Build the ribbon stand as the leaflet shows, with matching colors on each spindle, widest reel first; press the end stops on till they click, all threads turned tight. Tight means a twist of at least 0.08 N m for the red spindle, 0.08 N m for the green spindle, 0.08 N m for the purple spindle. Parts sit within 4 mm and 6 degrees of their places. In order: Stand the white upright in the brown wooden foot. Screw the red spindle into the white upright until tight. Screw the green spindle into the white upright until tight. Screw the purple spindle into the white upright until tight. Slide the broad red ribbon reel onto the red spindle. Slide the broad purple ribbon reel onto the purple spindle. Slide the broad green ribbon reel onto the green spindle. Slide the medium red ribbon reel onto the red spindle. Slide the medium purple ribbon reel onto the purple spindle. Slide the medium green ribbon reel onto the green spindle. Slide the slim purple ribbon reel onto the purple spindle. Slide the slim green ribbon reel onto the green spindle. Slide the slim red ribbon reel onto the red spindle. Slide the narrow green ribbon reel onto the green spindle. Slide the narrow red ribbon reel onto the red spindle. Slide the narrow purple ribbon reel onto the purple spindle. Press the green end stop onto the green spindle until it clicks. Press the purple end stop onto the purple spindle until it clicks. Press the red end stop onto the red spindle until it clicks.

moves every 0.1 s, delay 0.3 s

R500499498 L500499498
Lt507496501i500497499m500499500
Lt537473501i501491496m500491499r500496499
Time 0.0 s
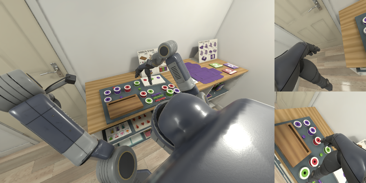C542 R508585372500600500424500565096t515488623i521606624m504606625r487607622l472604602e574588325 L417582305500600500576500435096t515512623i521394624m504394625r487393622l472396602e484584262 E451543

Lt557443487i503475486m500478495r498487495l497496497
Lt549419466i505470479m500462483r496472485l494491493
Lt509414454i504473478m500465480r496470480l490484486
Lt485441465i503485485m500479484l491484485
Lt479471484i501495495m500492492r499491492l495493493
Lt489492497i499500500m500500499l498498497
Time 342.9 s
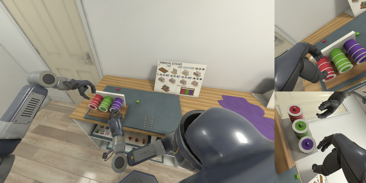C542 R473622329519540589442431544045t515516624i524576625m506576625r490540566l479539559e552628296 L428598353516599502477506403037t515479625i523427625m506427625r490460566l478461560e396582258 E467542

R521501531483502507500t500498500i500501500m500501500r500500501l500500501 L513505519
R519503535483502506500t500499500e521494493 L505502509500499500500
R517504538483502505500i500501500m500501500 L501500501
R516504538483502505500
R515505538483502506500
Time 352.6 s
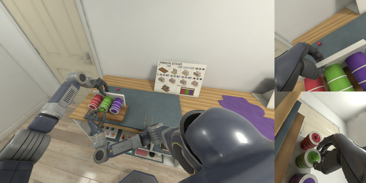C542 R438626335520493598405474518031t515524625i524570626m506569625r490540564l479539558e527625304 L441614371517599497481501402010t516465624i523440625m508440625r490457556l478458550e412580272 E467542

R501499500498499500500t500504500i500493500m500495500
R500499500498500501500t500505500i500493500m500495500
Rt500505500i499493500m500495500
R501500499499500500500t500505500i499493500m500495500
R501500499t500505500i500494499m500495500
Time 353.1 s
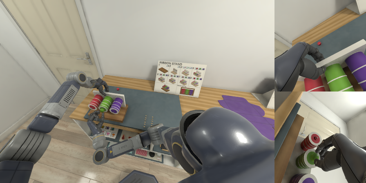C542 R438626335520496598405474518012t515533625i524559626m506560625r490540566l479539560e527626303 L441614371517599497481500402010t516465624i523440625m508440625r490457556l478458550e412580272 E467542

R501500500499500500500t500505500m500495500 Lt504471486m497516492
R501499502t500506500m500495500 L500499498
R501499504t500505498i499497499m500498499r500500499
R502499506t501515494i498493497m500494497r500501498l500500498 L499499497
R503499509t502517493i497490497m500493497r500500497 L499499495
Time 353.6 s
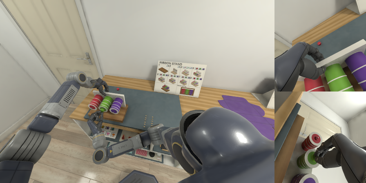C542 R438627335520498598405474518000t515540625i524551625m506553625r490540566l479539560e527626303 L441614371517599497481501402010t516465624i523440625m506440625r490457556l478458550e412580272 E467542

R504499512t501511496i498492498m500497499r500500497l501500497 L499500494
R504498514t501507498i499495499m499500500r500500497 L499500494499500500500t504473488i497518492
R505498517r500501498 L499500494
R505498519i499497499r500501500 L499500494t504476489i497521491m500520490
Rm501499500 L499500494t503475488i498520493m500520491
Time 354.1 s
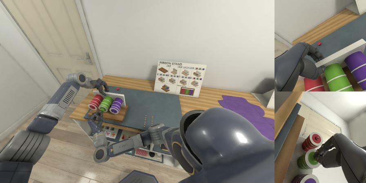C542 R438627336518498598405474517000t514542624i524548625m506549624r490540563l479539557e528626303 L441614371517598498481502402010t515463623i523438626m505438626r490457556l478458550e411581272 E467542

hold
hold
R504497512 L500501495
R503497507 L501501497
R503498503 L501501498
R502498498 L501501499
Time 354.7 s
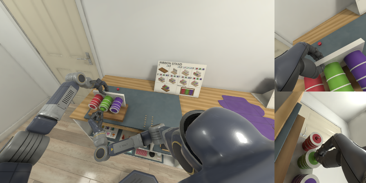C542 R439627337519498598405475518000t514542624i524548625m506550624r490541562l479539556e529626304 L440614371517598499481502402010t515459622i523434627m505434627r490457556l478458550e411581271 E467542

R500498494
R499498490t501506498i500501500 L501501498t502480491i499514495m500514494
R498500487t501499499i501507501m500505500r500500501l500500501 Lt501492497i500504499m500504498
R498500487t500487500i502516501m500515501r500500502l500500502 Lt500499500i500498500m500498500
R498500488t501481501i500522501m500518501r500499503 Lt500501500i499497500m500497500
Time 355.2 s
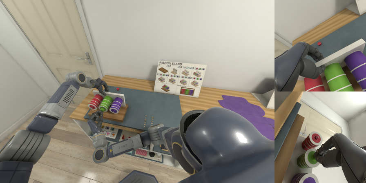C542 R439626335520498598405474519000t515542624i524549625m507551625r490541562l479539556e528626303 L440614371517598498481501402010t515462623i523437626m505437626r490457556l478458550e411580271 E467542

R500498490t500480501i500519500m500518501r500500502l500500502 Lt500502500i499497500m500497500
R509491491497500498500t500488500i499512499r500500502 Lt500504500i499496500m500496500
R521482492493500495500e518504498 L501498499t500514501i500490499m500490499r500502504l500502504
R532473495489501493500e525505496 L501489499t500514501i501494499m500494499r500501503l500501503
R540468498486501493500e527505492 L501481499t500511501r500502506l501502505
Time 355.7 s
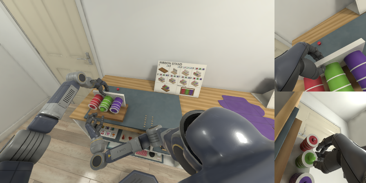C542 R439625329520499598405476519037t515521625i524572626m507573626r490540566l478539559e527627301 L440615371517598497481500402018t515464623i522432626m506432627r490457556l478458550e412580272 E467542

R544468505484502496500e526504492 L501480499i501501500m501501500r500501504l501501503
R544471512483503498500e521502494 L503483498m501501500r500500504
R542476521483503500500e518500497 L512488497t500501500r500500502l500500502
R539480529482502503500 L523492495501501500500r500500502
R536485534482502506500 L533495493501500500500r500500502l500500502
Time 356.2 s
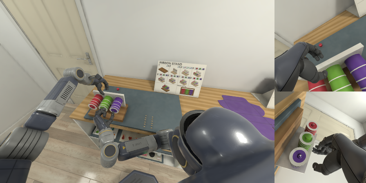C542 R458612330522521595404490525040t515519624i524574626m507574626r490540566l478539559e538629298 L440607371517598497481500402038t515479624i524426625m506426626r490459562l479461556e411577273 E467542

R532489537483501508500 L537497491500499500500r500500502
R528494540484500509500 L532498491l501500502
R524497542484500510500 L523499493499500500500r500501501
R520501543484499511500 L511500496
R516504543485497511500
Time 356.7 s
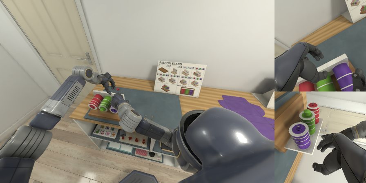C542 R479604350520556581405490530040t515519624i524574626m507574626r490540566l478539559e550628298 L457604367517598498481501402038t515479624i524426626m507426626r490459566l478461559e414577274 E467542

R513506544486496512500 L500499499
R510508544486496512500
R505510542485495511500
R501512541486494511500e508483521
R495515539486492511500
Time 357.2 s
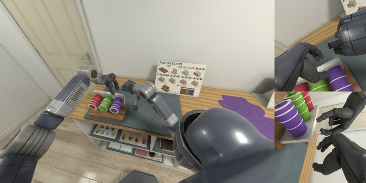C542 R487607372504577563407481530040t515519624i524574626m507575626r490540566l478539559e557623303 L460604367517598497481500402038t515479624i524426626m507426626r490460566l479461560e415577274 E467542

R490518536486491509500 L499499498
R482519529487489506500
R475520522487488504500
R467521511487487500500
R462520500488486496500
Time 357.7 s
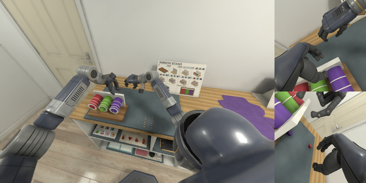C542 R483617395480591535407471523040t515519624i524574626m507575626r490540566l478539559e557612318 L460604367517598497481500402038t515479624i524426626m507426626r490460566l479461560e415577274 E467542

R458517490489487493500
R456514482491488490500
R457511475493489488500
R460509472494491487500e465478512
R469506476495494489500
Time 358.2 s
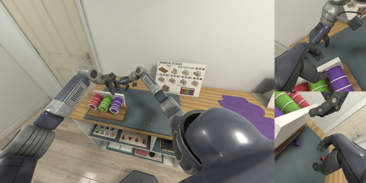C542 R464627395481598510402481507040t515519624i524574626m507575626r490540566l478539559e545601329 L460604367517598497481500402038t515479624i524426626m507426626r490460566l479461560e415577274 E467542

R479503483497496493500
R490501490499498497500
R497499496500499499500
hold
R500499498
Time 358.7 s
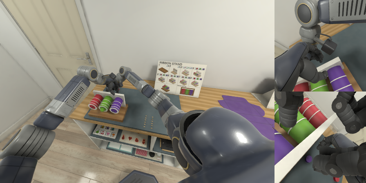C542 R448631384499600500400499494040t515519624i524574626m507575626r490540566l478539559e529592335 L460604367517598497481500402038t515479624i524426626m506427626r490460566l479461560e415577274 E467542

R500501498 Lm500499499
R499512499
R499523499
R499530499
R499531498501500499500t500505500i500495500m500495500
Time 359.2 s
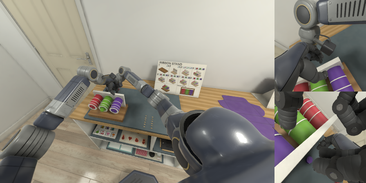C542 R448634384500600499400499494040t515519624i524574626m507575626r490540566l478539559e527592334 L460604367517598497481500402038t515479624i524426626m506427625r490460566l479461560e415578274 E467542

R500524498i500494500m500494500 Lm500500501
R500516499t500505500i500494500m500494500
R500508499t500504500i500494500m500494500
Rt500504500i500494500m500494500
Rt500504500i500494500m500494500
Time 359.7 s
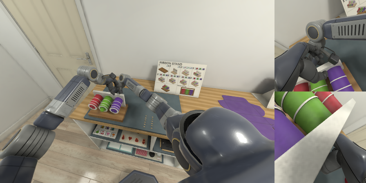C542 R448648384501600500400501494030t515524624i524568626m507569626r490540566l478539559e525597331 L460604367517598497481500402038t515479624i524426626m506426626r490460566l479461560e415577274 E467542

R501499498t500504500i500494500m500494500
Rt500501499i500498499m500498499
Rt500509497i499496498m499496497r500500499
Rt501517495i498493497m499493496r500500497l501500497
Rt502522494i498491497m499491496
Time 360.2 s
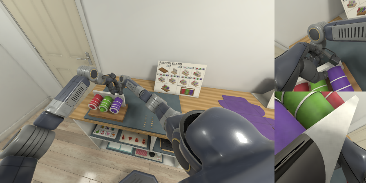C542 R448649384500600500400501494021t515526625i524561626m507562626r490540566l478539559e525597331 L460604367517598497481500402038t515479624i524426626m506426626r490460566l479461560e415577274 E467542

Rt502520494r500500497 L500500499
R500493498i499491497r500500497l501500498 L500507500
R501488500l501500498 L500514502500501500500
R509488508502501501500r500500497l500500498 L500517501
R519491516503503501500 L500517500e501506499
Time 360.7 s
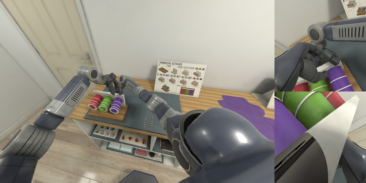C542 R448649384501600500400501494018t515529624i524561625m506562625r490540563l479539556e525597331 L460605367517598497481500402038t515479624i524426626m506426626r490460566l479461560e415577274 E467542

R531491522505504501500r500501497l500500498e518496505 L500514499e499503500
R539487525506505501500 L499508498t500496500i500505500m500505500e501503501
R543485520507506500500 L500504498t500495500m500506500e501502500
R543485511508506499500t501518494r500501498l500501499 Li500506500m500506500e501500501
R543483500509506498500 Lt500496500i500506500m500506500
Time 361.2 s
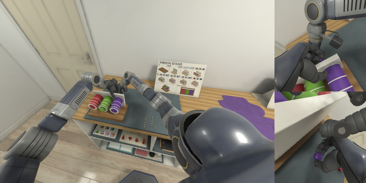C542 R460642394499600507400499500018t515529624i524561625m506562625r490541558l479539553e534596333 L460614368517598496480500402036t515479624i524428626m506428626r490460566l479461560e416581273 E467542

R541482489509507497500 Lt500496500i500506500m500506500
R537482476510507495500i498490497r499501499l500501499 Lt500496500i500506500m500506500
R533483466511506494500 Lt500496500i500506500m500506500
R527484457511505493500 L499499498t500496500i500506500m500506500
R521485450512504492500e523518471 Lt500496500i500501499m500501499
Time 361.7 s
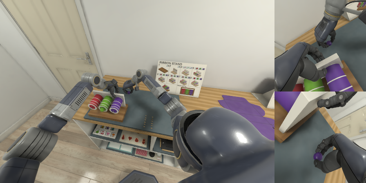C542 R482634395504597522401501511018t515529624i524561625m506562625r490542557l478540552e551602328 L460614368517598496480500402021t515472624i524437626m506437626r490460566l479461560e415581273 E467542

R513487446513503491500e517516472 Lt500495500
R507489444513502491500e509516474 Lt500494498i499506498m499506497r500500499
R500492444514501490500 Lt501483494i498513497m499513495r500500497l500500498
R495494445515500490500 Lt503473488i497519494m499518492
R490496449515499490500 Lt503470487i496519493m499518492r500500497l501500497
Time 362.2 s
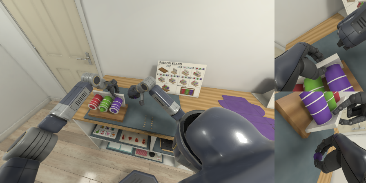C542 R494625371519588544403510521018t515529624i524561625m506562625r490542556l478541551e566614311 L460614368517598496480500402014t515468625i524439625m507439626r490460566l479461560e415581273 E467542

R485497453516498491500 Li496517493r500500497
R481499458516497491500 Lr500500497l501500498
R479501463516496491500 Lt503470486r500500497l500500498
R477503468517495492500 Lr500500497l500500498
R475504473517495493500
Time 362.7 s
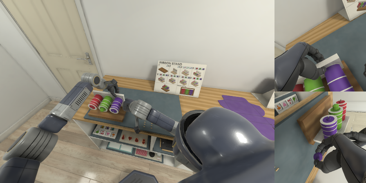C542 R490622343531564570405520524018t515529624i524561625m506562625r490542556l478541551e563622301 L460614368517598497480500402010t515467624i523442626m507442626r490460561l479461556e415581274 E467542

R473504478517495494500 Lr500499498l500499498
R472505481517495494500
R471506485517495494500
R470507488517494495500 Lr499499498l500499498
R469508492517494495500
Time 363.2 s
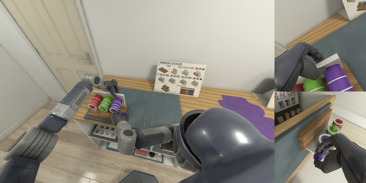C542 R477623330531537588406524523018t515529624i524561625m506562625r490542556l478541551e553623305 L460614368517598497480500402010t515467624i523442626m507442626r490460558l479460553e416581274 E467542

R470508496517494496500
R474507498514494497500 Lr500498499
R481505500510495497500
R491502506
R499500512502499500500
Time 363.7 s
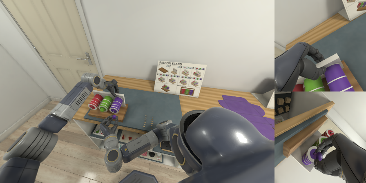C542 R460626327522502598406526521018t515529624i524561625m506562625r490542556l478541551e539624308 L460614368517598497480500402010t515467624i523442626m507442626r490458556l478459551e416581274 E467542

R502499509
hold
hold
hold
R500500503503499499500
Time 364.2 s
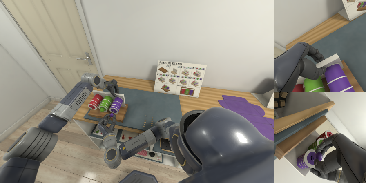C542 R457627331520497598405526520018t515529624i524561625m506562625r490542556l478541551e539622310 L460614368517598497480500402010t515467624i523442626m507442626r490457556l478459551e416581274 E467542

R501501507505498499500t500518495r500501500
R502500507504498499500
R502500505
R501499504
R500499504
R501499505
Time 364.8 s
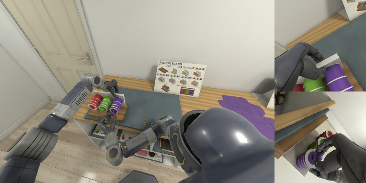C542 R458627334517491598405526519018t514528624i524560625m506562625r490543556l478541551e541620313 L460614368517598497480500402010t515467624i523442626m507442626r490457556l478459551e416581274 E467542

R501500505t502519494m500491497
R501499502
hold
hold
R500499501t502514496i498493498m500493497
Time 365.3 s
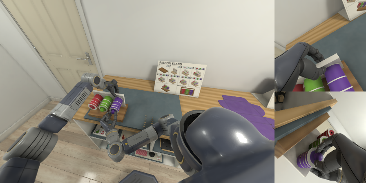C542 R458627336517491598405526519018t514529624i524560625m506562625r490543556l478541551e542619314 L460614368517598497480500402010t515467624i523442626m507442626r490457556l478459551e416581274 E467542

R500499502t501505499i499498499m500497499
R501499503t500499500i500501500m500501500
R501499505t500498500i501502500m500502500
R501499503t500497500i500504500m500504500
Rt500496500i500506500m500504500
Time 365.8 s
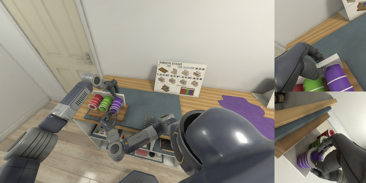C542 R458627337517491598405526519019t514528624i524561625m506563625r490543556l478541551e543619314 L460614368517598497480500402010t515467624i523442626m507442626r490457556l478459551e416581274 E467542

R500499496t500493500i500511501m500506500r500498503l500500503
R498499490t501492501i500512501r500499503l500499503e494501500
R497500485t501497501i500507501r500498506l501498506
R497500484t501506500i500496500m500495500r500499508l501498506
R498500488i500495500m500495500r500499506
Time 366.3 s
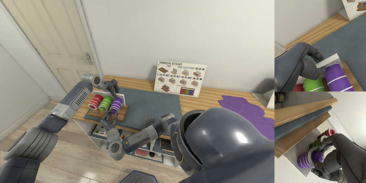C542 R459627337517491598405526519032t514522624i524569625m506569625r490542558l478541553e542619314 L460614368517598497480500402010t515467624i523442626m507442626r490457556l478459551e416581274 E467542

R499499493t500507500i500494500m500495500
R499499497499500500500t500504500i500494500m500495500
R499499498498501501500t500504500i500494500m500495500
R500499499497501501500t500504500i500494500m500495500
R500498499t500504500i500494500m500495500
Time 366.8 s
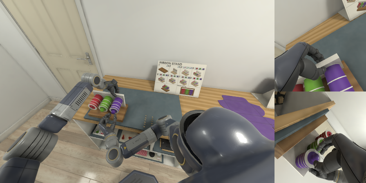C542 R458627331517492598405526519024t515528624i524567626m506565625r490540566l479539559e540620312 L460614368517598497480500402010t515467624i523442626m507442626r490457556l478459551e416581274 E467542

R500498499498501500500t500504500i500494500m500495500
Rt500504500i500494500m500494500
R500499499499500500500t500504500i500493500m500494500
R500499500499500500500t500505500i500494500m500495500
R500499502t500505500
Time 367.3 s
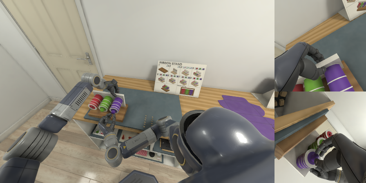C542 R458627332519496598405526519009t515533624i524557626m506557626r490540566l479539559e539621311 L460614368517598497480500402010t515467624i523442626m507442626r490457556l478459551e416581274 E467542

R501499503t500505500 L499499497
R502499505t500505500 L499499496
R503499508t500507497i499496498m500497498r500500499 L499500495
R504499511t500507497i499493498m500496499r500500498l500501498 L498500494
R504499513 L498500493t503472488i497519492m498518491l500499500
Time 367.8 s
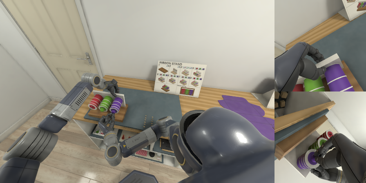C542 R458627332519498598405527518000t515539625i524551626m506550625r490540566l479539559e540621312 L460614368517598497480500402010t515466624i523441626m507441626r490457556l478459551e416581274 E467542

R504498515r500500498 L498500493t502474489m498520490
R504498517 L498500493t504474488m500520490
hold
hold
L502501492
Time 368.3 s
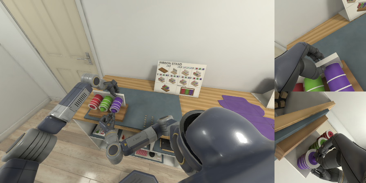C542 R458627334518498598405527517000t514539624i524547625m506547624r490540564l478540557e541620313 L460614368517598498480502402010t515462623i524437627m500437627r490457556l478458551e415582273 E467542

hold
hold
R503498509 L503501493
R503498505 L503501495
R502498500 L503500496
R500498496 L504500497498501500500
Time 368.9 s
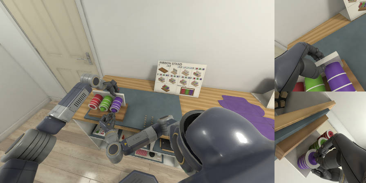C542 R458627334518498598405527518000t514539624i524547625m506547624r490540563l478540557e541620313 L459614368517599499481502402010t517460622i526435627m506435628r490457556l478458551e414582273 E467542

R499499492t501508498i499500500m500499500l501500499 L504500497
R499499488m500499499 Lt501480491i496516495m499516493
R498499486t501501499i500505501m500505500l501500500 L503500496t501492498i499505499m500505499
R498500486t500488500i501515501m501515501r500500502l500500502 Lt501500500i500498500m500498500
R498500488t500480500i500523500m500526502l500499502 Lt501501500i501497500m500497500
